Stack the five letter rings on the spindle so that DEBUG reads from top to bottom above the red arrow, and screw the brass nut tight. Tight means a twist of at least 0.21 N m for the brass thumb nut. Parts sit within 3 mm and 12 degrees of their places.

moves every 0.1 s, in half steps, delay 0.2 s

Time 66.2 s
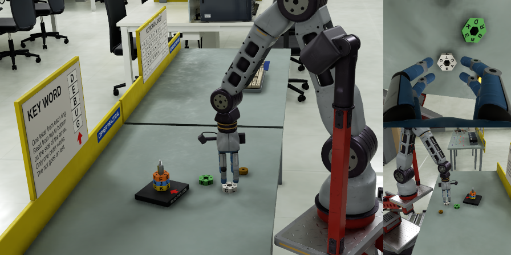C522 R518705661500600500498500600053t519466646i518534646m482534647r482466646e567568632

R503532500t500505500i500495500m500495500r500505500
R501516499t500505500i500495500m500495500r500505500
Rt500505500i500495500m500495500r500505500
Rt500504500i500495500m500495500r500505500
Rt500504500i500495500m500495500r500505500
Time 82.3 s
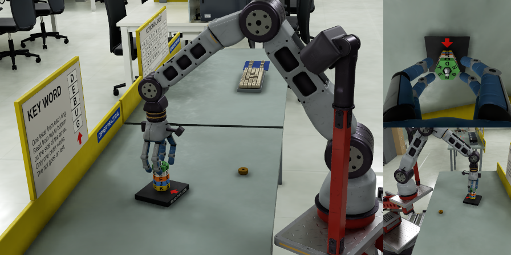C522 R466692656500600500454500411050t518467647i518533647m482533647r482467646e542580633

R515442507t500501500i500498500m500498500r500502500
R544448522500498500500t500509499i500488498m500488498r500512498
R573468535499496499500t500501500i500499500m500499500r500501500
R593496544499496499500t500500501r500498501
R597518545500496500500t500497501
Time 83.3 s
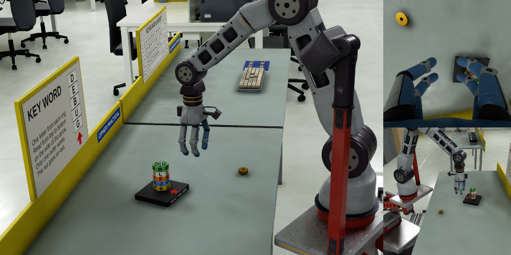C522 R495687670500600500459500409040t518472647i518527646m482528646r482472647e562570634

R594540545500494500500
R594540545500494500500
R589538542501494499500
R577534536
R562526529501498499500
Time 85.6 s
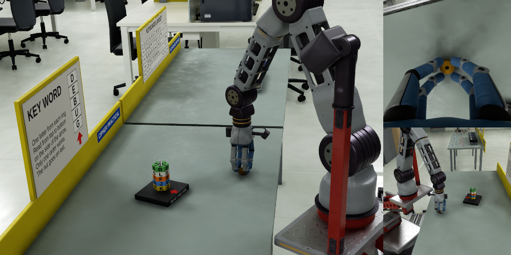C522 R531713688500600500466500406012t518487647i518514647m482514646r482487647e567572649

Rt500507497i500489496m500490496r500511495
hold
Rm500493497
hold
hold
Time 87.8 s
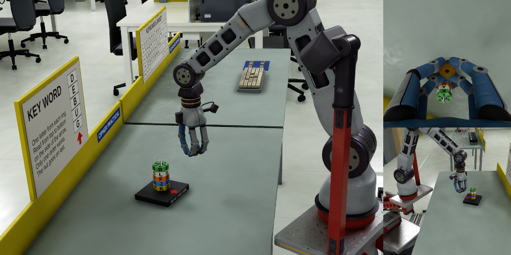C522 R489686666500600500553500415005t519490645i518511645m482510645r482490646e560570633

R416484457499458501500
R430492462499468501500
R449498474500480500500
R469498485499488501500
R486500494
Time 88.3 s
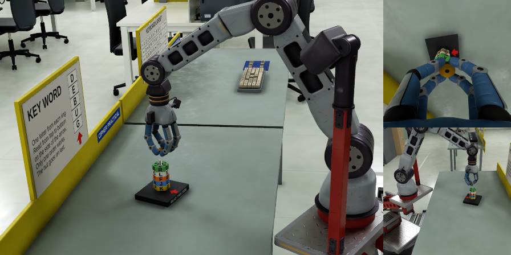C522 R469680656500600500581500442005t519490645i518511645m482510645r482490646e548575630

hold
hold
hold
hold
hold
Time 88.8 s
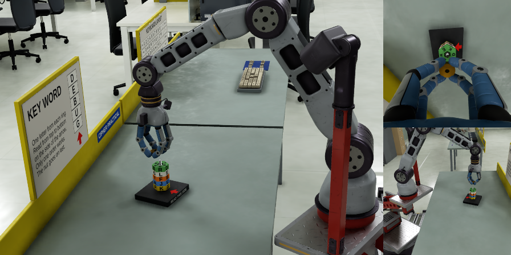C522 R463680653500600500586500448005t519490645i518511645m482510645r482490646e545577630

hold
R503502503
R507506507
R511514514
R514520517
R511520514
R506516509
hold
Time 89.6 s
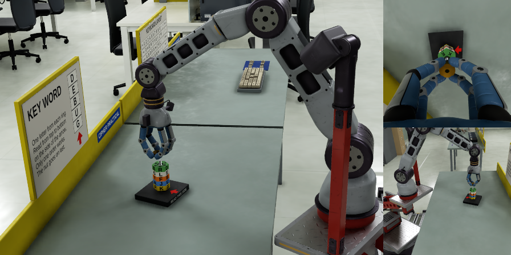C522 R465682655500600500586500448005t519490645i518511645m482510645r482490646e545577631

R500504500
hold
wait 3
Rt499507497i501488495m501490496r501513494
hold
hold
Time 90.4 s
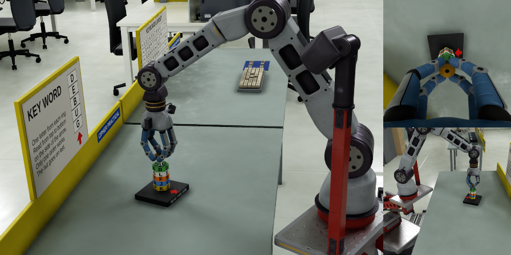C522 R466684656500600500586500448005t519490645i518511645m482510645r482490646e545577631

Ri501488495m501489495r501513494
R499500501
R499502501i501488495m501489495r501513494
R500506500i501488495m501489495r501513494
R500508500i501488495m501489495r501512494
R500510500i501488495m501489495r501512494
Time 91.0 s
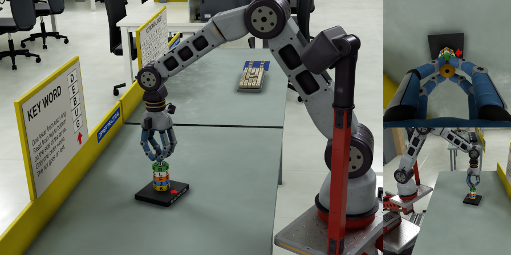C522 R465685656500600500586500448005t518490646i518511645m482510645r482490646e545578632

R500510500i501488495m501489495r501512494
R500512500i501488494m501489495r501512494
R500510500i501488495m501489495r501512495
Ri501488495m501489495r501512495
R500500500i501488495m501489495r501512495
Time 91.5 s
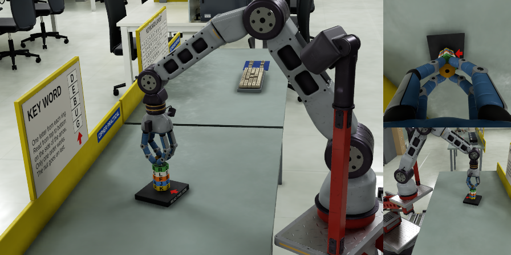C522 R466687656500600500586500448005t518490646i518511645m482510645r482490645e544578632

Ri501488495m501489495r501512495
R500500500i501488495m501489495r501512495
Ri501488495m501489495r501512495
Ri501488495m501489495r501512494
Ri501488495m501489495r501512494
R500500500500502500500i501487495m501488495r501513494
R500500500500520500500i501486494m501488494r501514494
R500500500500542500500i501486494m501488494r501514494
R500500500500574500500t499508497i501487494m501488494r501514494
R501500499501600499500i501487494m501488494r501514494
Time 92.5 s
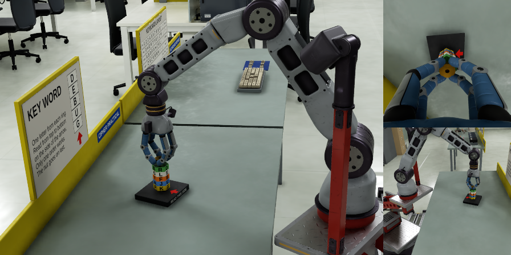C522 R466688656500600500585500447005t518490646i518511645m482510645r482490645e544578632

R501500499501616499500i501487494m501487494r501513494
R501500499500620500500i501487494m501487494r501514494
R501500499500620500500i501488495m501488495r501514494
R501500499500620500500i501488495m501488495r501514494
R501500499501620499500i501488495m501488495r501514494
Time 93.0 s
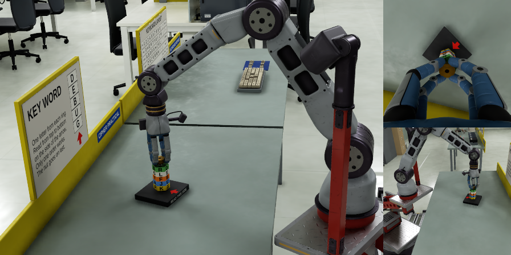C522 R466688656500600500515500401005t518489646i518510645m482510645r482490646e544578632

R501500499500620500500t500509496i501488495m501488495r501514494
R501500499500620500500i501487495m501487494r501514494
R501500499500620500500i501488495m501487494r501514494
R500500497501620499500i501487494m501487494r501513494
R500500497501620499500i501487494m501487494r501514494
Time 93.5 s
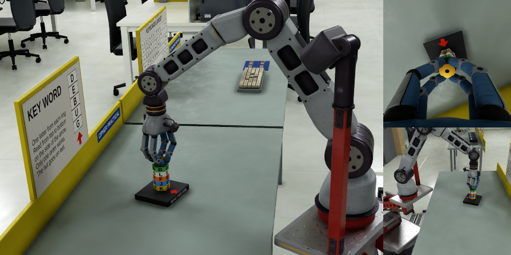C522 R466688656500600500423500437005t518490646i518510645m482511645r482490646e544578632

R500500497503620500500i501487494m501487494r501513494
R500500497501620501500i501488494m501487494r501514494
R500500497501620501500i501488494m501487494r501513494
R500500497500620500500i501488495m501487494r501513494
R500500497500620500500i501487495m501487494r501513494
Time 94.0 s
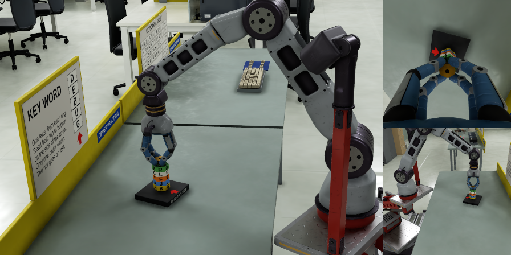C522 R466688656500600501406500534005t518490646i518510645m482511645r482490646e544578632

R499500499500620500500i501487495m501487494r501513494
R499500499501620499500i501487494m501487494r501513494
R499500499501620499500i501486494m501486494r501513494
R499500499503620500500i501487494m501486494r501513494
R499500499501622501500i501487494m501486494r501513494
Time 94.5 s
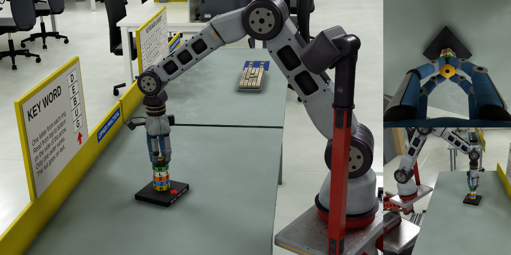C522 R466688656501600500481500598005t518490645i518511645m482511645r482491646e543578632

R499500499500620500500i502487494m501486494r502513494
R500500500500620500500i502487495m501486494r502513495
R500500500501620499500i502487495m502486494r502513495
R500500500501620499500i502487495m502486494r502513495
R500502500501606499500t499508497i502487494m502487494r502513494
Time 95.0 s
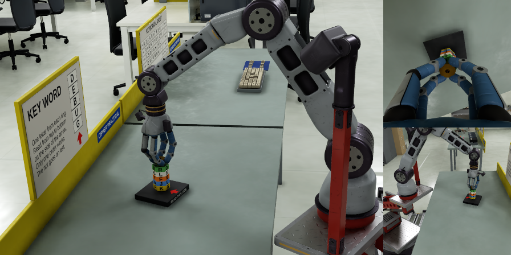C522 R466688656500600500575500566005t518490645i518511645m482511645r482491646e544578632

R500500500500586500500i502487494m502487494r502513494
R500500500500552500500i502487494m502487494r502513494
R500500500500522500500i502487495m502487494r502513494
Ri502487495m502487494r502513494
Ri502487495m502487494r502513494
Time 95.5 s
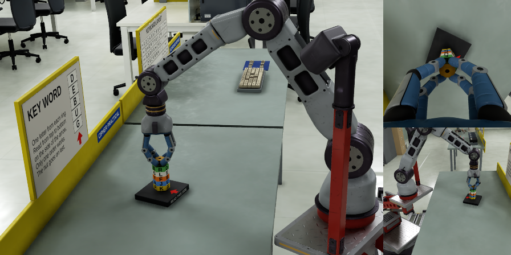C522 R466688656500600499600500491005t518490646i518511645m482511645r482491646e544578632

Ri502487494m502487494r502513494
R500502500t500505498i501492497m501492497r501508497
R500502500500496500500t500501500i500499500m500499500r500501500
R500502500500490500500t500499500i500501500m500501500r500499500
R500502500500486500500
R500502500500478500500t500499500i500500499m500501500
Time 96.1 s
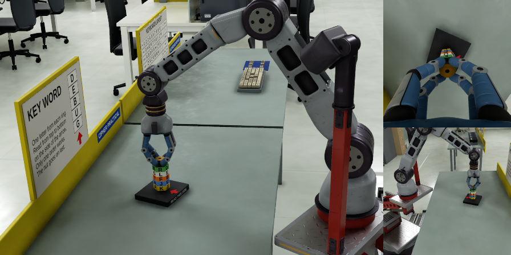C522 R466688656500600500600500490006t518490646i518511646m482511645r482490646e544578632

R500502500500462500500t500498500i500501500m500501500r500499500
R500502500500438500500t500495500i500503500m500504500r500497500
R500502500499408499500t500492500i500505500m500508500r500493499
R500500500499384499500t500495500i500506500r500492499
R500498500497374500500i500504500m500505501r500495500
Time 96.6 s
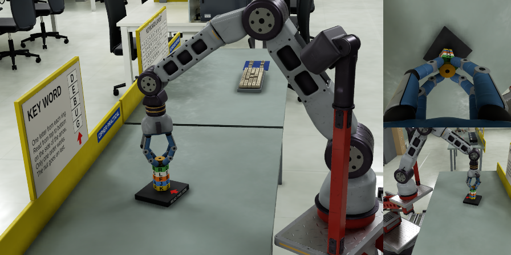C522 R466688656500600500597500526014t519485646i518515646m482514645r482486647e543578632

R500498500499370501500i500501501m500501501r500498501
R500500500499370501500m500499501
R500500500500372500500
R500500500499372499500
R500500500499372499500
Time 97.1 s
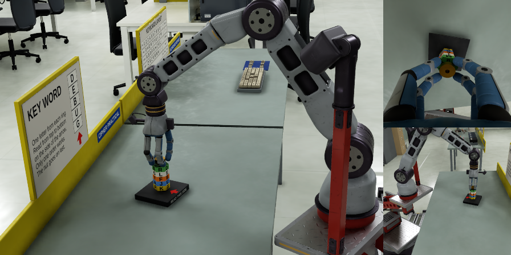C522 R466688656500600500522500598022t519481646i518519647m482519646r482480647e543578632

R500500500497370500500
R500500500499370501500
R500500500499372501500
R500500500500372500500
R500500500499372499500
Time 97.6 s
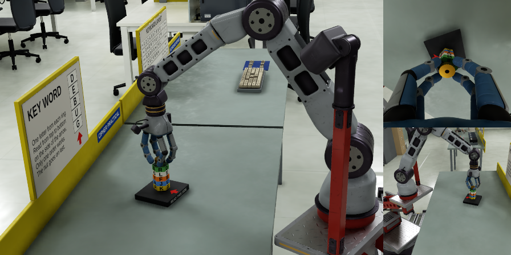C522 R466688656500600501422500563022t519481646i518519647m482519647r482481647e543578632

R500500500499370499500
R500500500499370499500
R500498500499370501500
R500498500497372500500
R501500501499372499500
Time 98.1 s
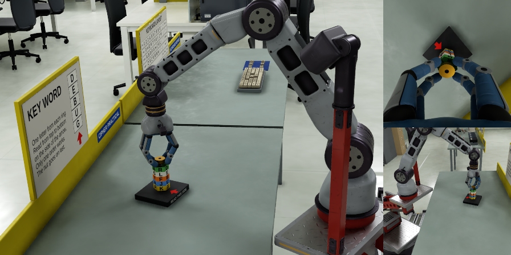C522 R466688656500600501409501458022t519481646i518519647m482519647r482481647e543578632

R500502500500372500500
R500500500499370501500
R500498500499370501500
R500500500499372499500
R500500500500372500500
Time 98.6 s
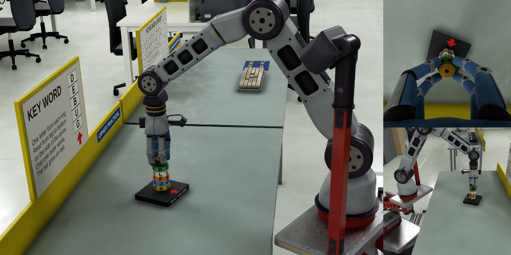C522 R466688656500600500498500400022t519481646i518519647m482519647r482481647e544578632

R499500499500380500500
R500498500500400500500
R500500500499428499500
R500500500500462500500
hold
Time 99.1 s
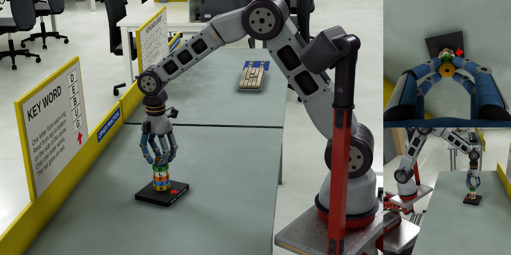C522 R466688656500600500582500443022t519481646i518519647m482519647r482481647e544578632

hold
hold
R500500500500504500500t500502501i500496500m500497500r500503500
R500500500500508500500t500504501i500494500m500495500r500505500
R500500500500512500500t500504500r500505500
R500500500500518500500t500506500i500495500m500495500r500505500
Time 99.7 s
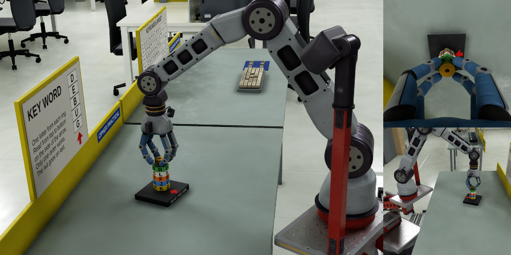C522 R465688656500600500588500452022t519482646i518519647m482519647r482481647e544578632

R500500500500534500500t500502499i500496498m500498499r500502499
R500500500500554500500t500505498i500492496m500494497r500506497
R500500500500584500500r500506497
R500500500500610500500t500504498i500493497m500495498
R500500500500624500500t500505498i500493498m500494498r500506498
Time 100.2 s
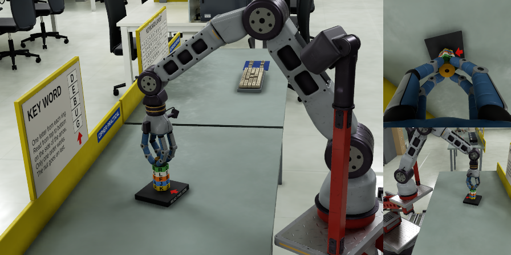C522 R466688656500600500577500436010t519487647i518513647m482512646r482487646e544578632

R500500500501628499500i500492497m500492497r500507497
R500500500501630499500t500507497i500490496m500491496r500509496
R500500500503630500500t500508497i500489495m500490496r500510496
R500500500501630501500t500509496i500488495m500489495r500512495
R500498500500628500500
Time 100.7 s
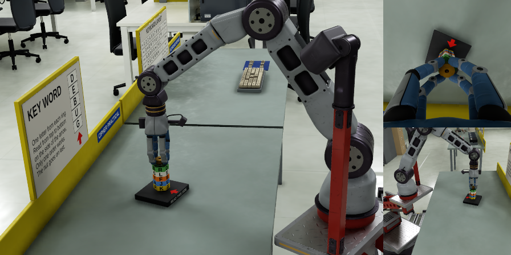C522 R466688656500600500479500402006t519489646i518510645m482510645r482489645e543578632

R500498500500628500500
R500500500501628499500m500489495
R500498500503630500500
R500498500500630500500
R500498500501630501500
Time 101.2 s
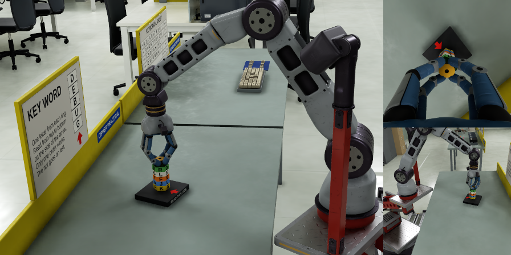C522 R466688656500600500403500475005t519490645i518510645m482510645r482489645e543578632

R500500500500628500500
R501500499501628499500
R500498500501628499500
R499498499503630500500
R499500499501630501500
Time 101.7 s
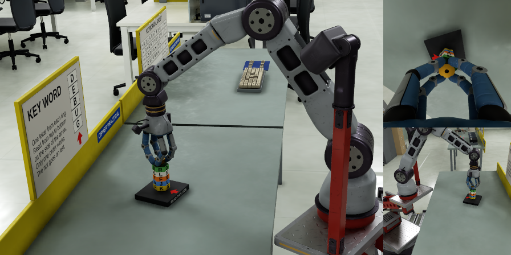C522 R466688656500600500435500576004t519490645i518510645m482510645r482489645e543579632

R499500499501630501500
R500498500500628500500
R499498499501628499500
R499500499501630499500
R499500499503630500500
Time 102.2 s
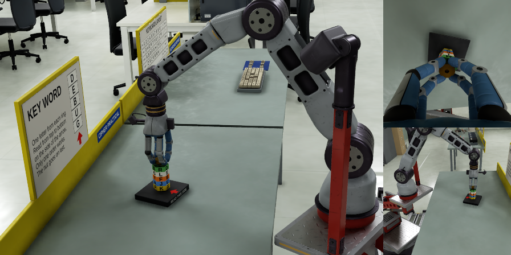C522 R466688656500600500529500596004t519490645i518510645m482510645r482490645e543578632

R499498499501626501500t499506497m501487494
R499498499500606500500
R500500500500582500500
R499500499500546500500
R499498499500518500500
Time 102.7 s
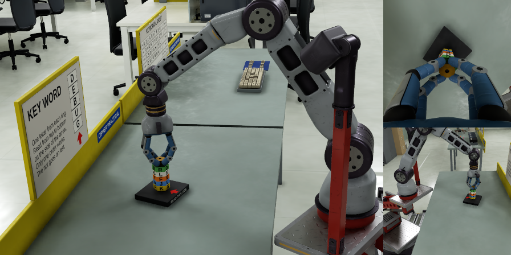C522 R466688656500600500598500518004t519490645i518510645m482510645r482490645e543578632

Ri501490495m501489495r501509496
Rt499507497i501488494m501488494r501510495
Rr501510495
R499498499500498500500t500503499i500494498m500494498r500505498
R499498499500494500500t501500500i500500501m500500501r500500501
R499498499500488500500t500499500i500501500m500501500r500499500
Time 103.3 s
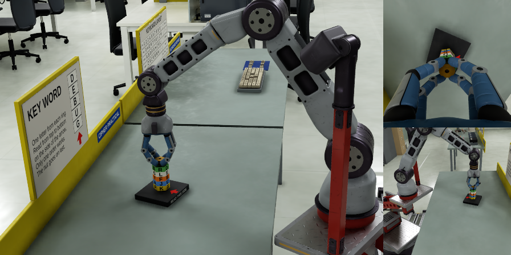C522 R466688656500600500599500489004t519490645i518510645m482510644r482490645e543579632

R500500500500486500500
R500500500500476500500t499499499i500500499m500501499r500499499
R500500500500458500500t500498500i500500499
R499500499499430501500t500496500i500503500m500504500r500497500
R500500500499400501500t500496500i500502499
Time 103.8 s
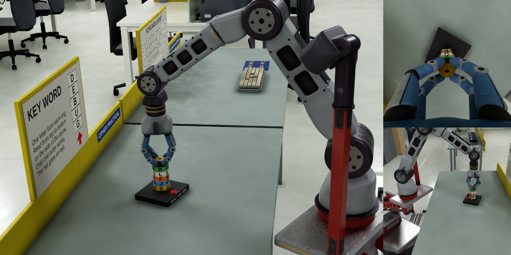C522 R466688656501600500600499503009t519488645i518513646m482512645r482487645e543578632

R500500500499380501500t500498500r500498500
R500500500500372500500m500501500
R500500500499372499500i500502500r500499500
R500500500499372499500t500498501i500502501m500502501r500498501
R500500500497372500500
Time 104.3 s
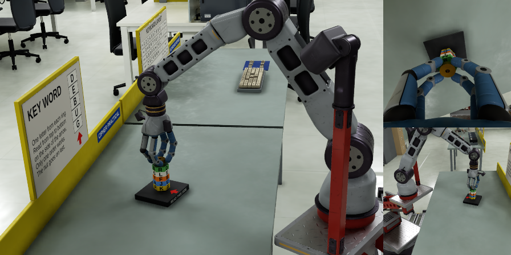C522 R465688656500600500558500582015t519484645i518516645m482515645r482485645e544578632

R500500500499370501500i500501501
R500500500499370501500i500501501r500499501
R500500500500370500500t499499501m500501501r500499501
R500500500500372500500m500502501
R500500500499372499500i500501500r500499500
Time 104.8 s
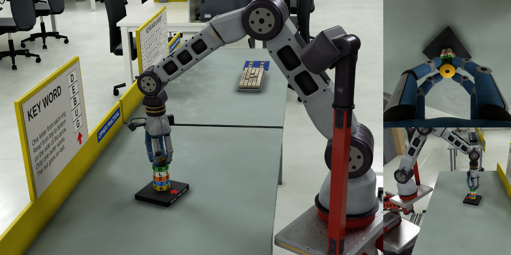C522 R466688656500600500452500588020t519483646i518518646m482517646r482483646e543578632

R500500500497372500500t500499500
R500500500497370500500
R501500501499370501500
R500500500500372500500
R500500500500372500500
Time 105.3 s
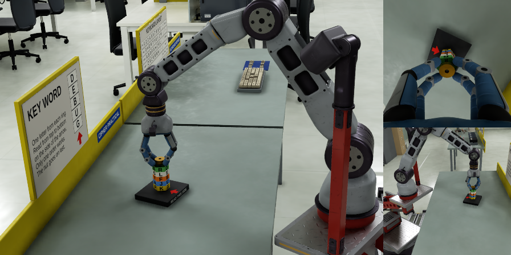C522 R466688656500600500400500496022t518481647i518519647m482519647r482481647e543578632

R500500500499372499500
R500500500499370499500
R500500500499370501500
R500500500499372501500
R500500500500372500500
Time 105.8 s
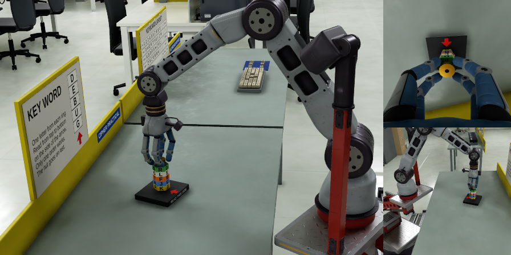C522 R466688656500600500460500409023t518481647i518519647m482519647r482481647e543578632

R500500500500372500500
R500500500499370499500
R500500500499382499500
R499500499500404500500
R500500500499436501500
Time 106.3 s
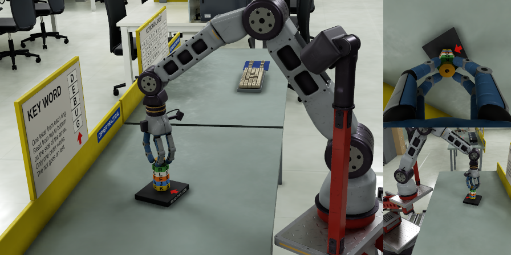C522 R466688656501600500564500423023t518481647i518519647m482519647r482481647e544578632

hold
R501500501500492500500
R500500500
hold
Rt500502500i500498500m500498500r500502500
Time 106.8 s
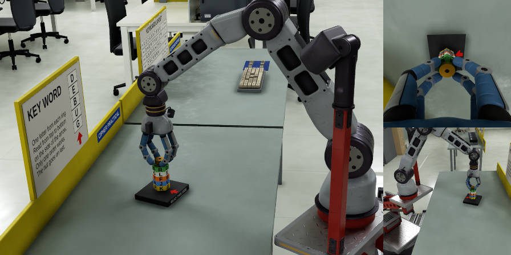C522 R466688656500600500588500452023t518481647i518519647m482519647r482481647e543578632

R500500500500504500500t500505500i500495500m500495500r500505500
R500500500500508500500i500495500
R500500500500512500500t500505500i500495500m500495500r500505500
R501500501500518500500t500501499i500498499m500498499r500502499
R501500501500532500500t500504498i500493497m500493497r500507497
R500500500500552500500t500504498i500492497m500493497r500507497
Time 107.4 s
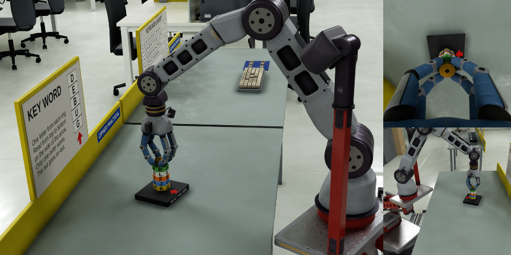C522 R466688656500600500586500449014t518485647i518515647m482515647r482485647e543578632

R500500500500584500500r500507497
R500498500500612500500t500504499i500492497m500494498r500508497
R500498500501626499500t500505498i500491496m500492497r500509496
R500498500501628499500t500506498i500489496m500491497r500511496
R500498500503628500500t500507498i500488495m500490496r500512495
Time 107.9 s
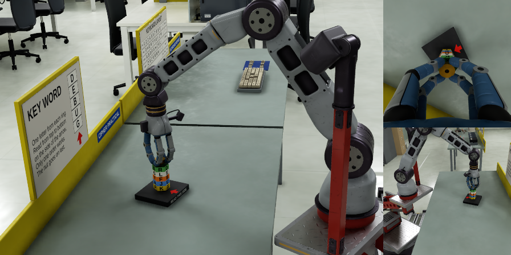C522 R466688656500600500554500416008t518489645i518512646m482510645r482488646e544578632

R501498501501630501500t500507497i500486494m500489495r500514494
R500498500500630500500
R501498501500630500500t500508497i500484494m500488495r500514494
R500498500501628499500i500484493
R500498500501628499500t499508497
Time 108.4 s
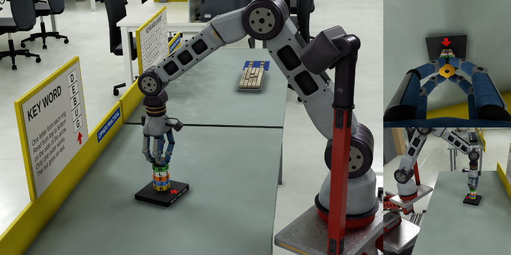C522 R466688656500600500439500421005t519491645i518511645m482509645r482491645e544578632

R500498500500630500500t499508497i500486494m500487495r500513495
R501498501501630501500t499507497i500487494m500489495r500512495
R500498500503630500500i500488495r500511495
R500500500501628499500t499506498i500489496m500491496r500509496
R500500500500628500500t499504498i500492497m500493497r500507497
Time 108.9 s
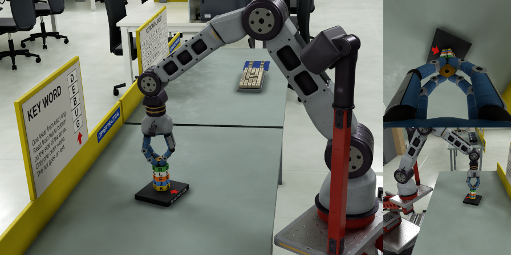C522 R466688656500600500402500520002t519492645i518510645m482508645r482492645e543578632

R500500500501630501500t499503499i500493498m500495498r500505498
R501500499503630500500t499502499i500495498m500497499r500504499
R501500499501628499500t499502500i500496499m500498500r500503500
R500500500500628500500t499501500i500497499m500498500r500502500
R500500500500630500500i500497499m500499500r500501500
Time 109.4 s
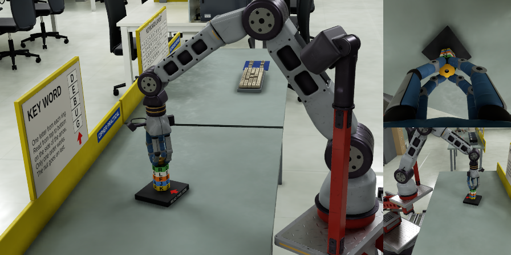C522 R466688656500600500464500593003t519491646i518510646m482508645r482491645e543578632

R500500500501630499500t499500499i500498499
R500502500501630499500m500500499r500500499
R500502500503628500500t499500500
R500500500503626500500i500498500r500501500
R500500500500606500500t500504500i500494499m500495499r500505499
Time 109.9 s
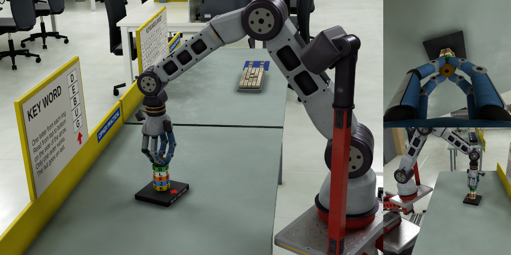C522 R466688656501600500575500566005t519490646i518511646m482509646r482491646e543579632

R500500500500582500500t500506498i500491496m500492497r500508497
R500500500500546500500t500503498i500494497m500495498r500505498
Rt499502499i500496498m500497499r500503499
R500500500500504500500t499501499m500498499
Rt499501500i500497499m500499499r500502499
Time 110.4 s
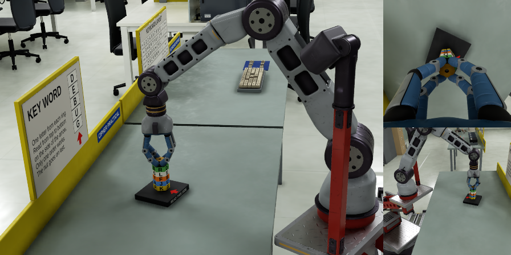C522 R466688656500600500600500491003t519491646i518510646m482508646r482491646e544578632

Rt499500500i500498500r500501500
Rm500499500
R499500501500498500500t499499500i500499499m500501500r500499500
R499500501500494500500t500496500i500503499m500504500r500496500
R500500500500490500500t500492501i500507500m500508501r500492501
R500500500500486500500t500492501i500507501m500509501r500491501
